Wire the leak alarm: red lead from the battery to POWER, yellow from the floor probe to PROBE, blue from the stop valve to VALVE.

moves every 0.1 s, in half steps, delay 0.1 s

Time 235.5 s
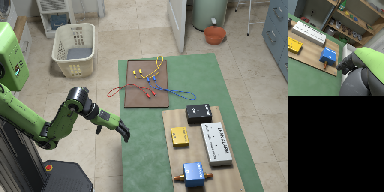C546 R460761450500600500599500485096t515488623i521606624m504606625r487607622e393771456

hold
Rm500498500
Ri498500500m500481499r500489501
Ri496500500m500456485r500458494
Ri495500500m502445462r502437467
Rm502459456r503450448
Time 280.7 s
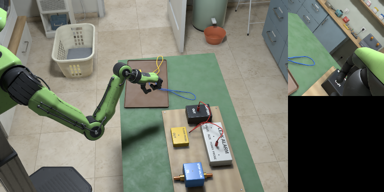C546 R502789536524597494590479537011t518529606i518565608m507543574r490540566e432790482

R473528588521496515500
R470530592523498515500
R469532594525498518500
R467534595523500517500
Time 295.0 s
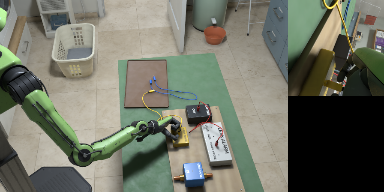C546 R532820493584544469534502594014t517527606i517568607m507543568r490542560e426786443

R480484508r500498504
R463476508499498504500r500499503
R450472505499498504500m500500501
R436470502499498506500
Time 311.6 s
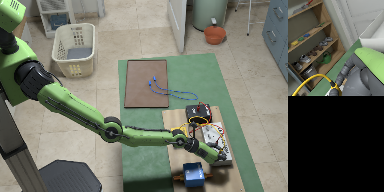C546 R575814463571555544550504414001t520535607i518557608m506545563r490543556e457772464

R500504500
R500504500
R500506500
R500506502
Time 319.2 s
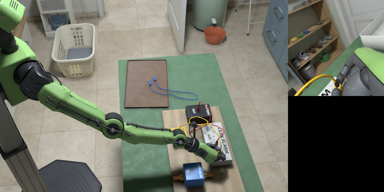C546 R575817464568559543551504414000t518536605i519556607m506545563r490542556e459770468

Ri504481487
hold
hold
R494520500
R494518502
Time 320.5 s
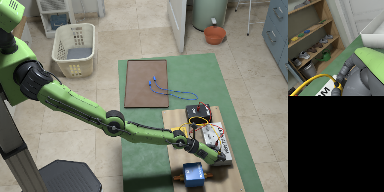C546 R575818464568559544552503415000t518536604i519556607m506545563r490543555e460769469

R496502502502502502500
R496500502i504480485
R496502502
hold
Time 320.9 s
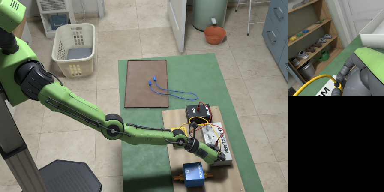C546 R575818464568559543551504414000t518536605i519556608m506545563r490543555e458771467

hold
R498498500
R498494500500502500500
hold
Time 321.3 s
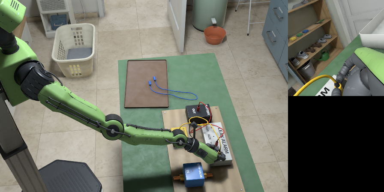C546 R575818464568559543551504414000t517536605i519556608m506545563r490543555e457771466

R498494502t503516491i504482486
R498494502500500500500t503515492i504482487
Rt503516491i504482486
Rt503513494i503485490
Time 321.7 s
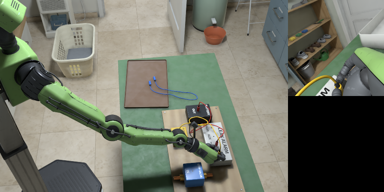C546 R575818464568560543550505414000t517536605i519556608m506545563r490543555e457772466

R498496502t501505498i501494497
R498498502t500499500i500501500
Rt500498500i499502500
Rt500497500i500503499
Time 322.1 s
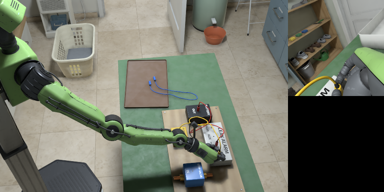C546 R574818464568559543550505414001t516535606i518557608m506545563r490543555e457771466

Rt500496500i500503499
Rt501494500i500507499m500499505r500498505
Rt501497500i499505500m500498507r500497506
R498498498m500498508r500497507
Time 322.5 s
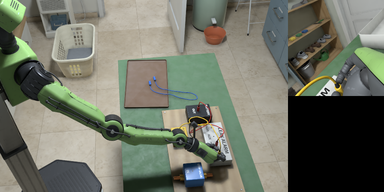C546 R574818464568559543550505414008t516530606i518562607m506544564r490542556e457771466

R489488493498502498500m500500506r500500506
R475476488m500501504
R457470484498504496500
R441468483498502496500r500500501
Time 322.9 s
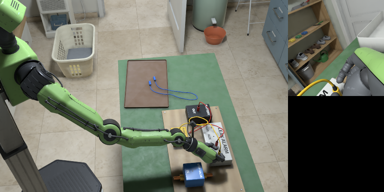C546 R572815463569559542550503413010t517529606i517565608m506543573r490540565e453775461

R423468488498502496500t500500501m500500501
R410466493498500496500
R406458498497492494500
R409450511493486493500
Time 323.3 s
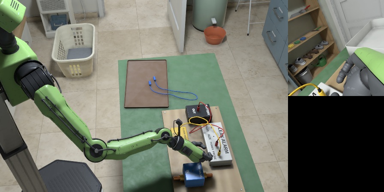C546 R556807460572558539548500412010t517529606i517565608m506543574r490540566e440776439

R425446538490480495500
R442446566490478497500
R457456585488480499500
R466468596484484501500
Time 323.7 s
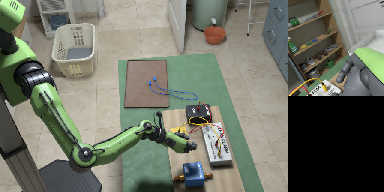C546 R539795467569558544559492419010t517529607i517565608m506543574r490540566e435759421

R470478602480488504500
R469484604479488510500
R469490606481484514500
R469494606481480516500
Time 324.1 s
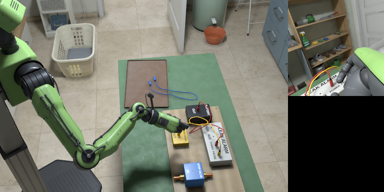C546 R532790488562566543567484427010t517529607i517565608m506543574r490540566e435774433

R469498606482478519500
R469502604484474519500
R469508604485470517500
R467510604487468517500
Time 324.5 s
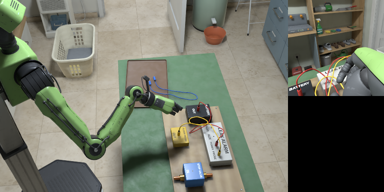C546 R524790511545579542580486441010t517529607i517565608m506543574r490540566e437789457

R467512604491468515500
R468516602493468511500
R468518602493466509500
R468520602495466510500
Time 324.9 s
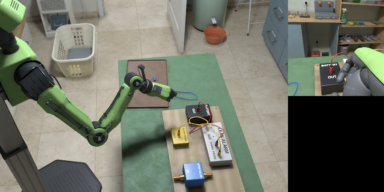C546 R517793533525587543593491463010t517529607i517565608m506543574r490540566e436795479

R468524602497468508500
R466528602498468506500
R466532600500470504500
R466536598500472504500
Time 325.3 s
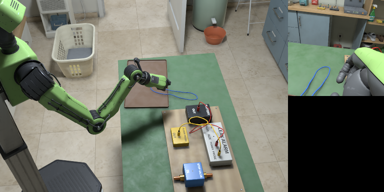C546 R509798555509589544599496488010t517529607i517565608m506543574r490540566e432797497

R468542594502474502500
R470548592502476502500
R471556580502480502500
R476562568502484502500
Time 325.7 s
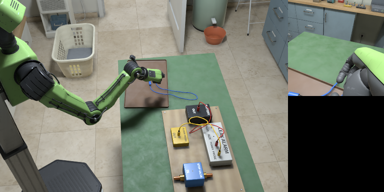C546 R502808576497589545600499509010t517529607i517565608m506543574r490540566e426797510

R484564549504490500500
R489560531504496500500
R493554517
R495544512502500500500
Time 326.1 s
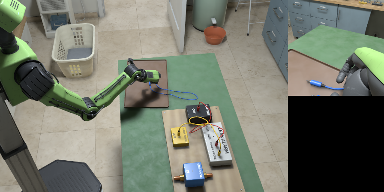C546 R498822588492588547599500517010t517529607i517565608m506543574r490540566e421797516

R498524506
R500508500
hold
hold
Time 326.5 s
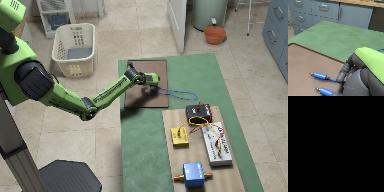C546 R497827589492588547598499517010t517529607i517565608m506543574r490540566e420797516

hold
hold
R497510508500498502500
R495520516
R495524514500498500500
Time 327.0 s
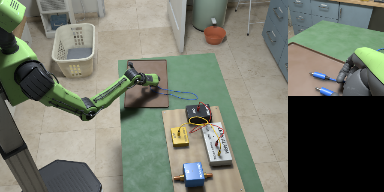C546 R497829590491588547598500518010t517529607i517565608m506543574r490540566e420797516

R495524508500498500500
R496520504
R496512502
R494508500
